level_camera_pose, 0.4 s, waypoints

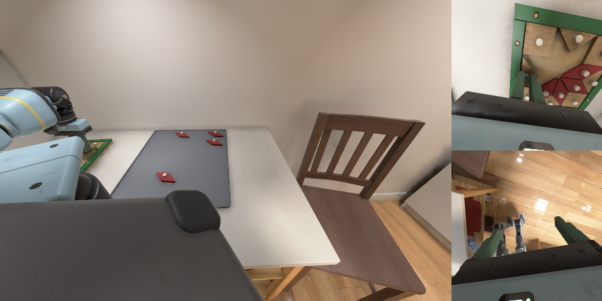R 349 153 -191, 0 100 0, 54 0 -84, 110. L -588 371 508, 0 100 0, -100 0 -4, 11. Base. Head 57 37. Camera 429, 0 60 80, 100 0 0
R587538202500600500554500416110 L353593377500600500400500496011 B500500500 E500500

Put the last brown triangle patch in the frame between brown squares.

L353595377500600500400500496000
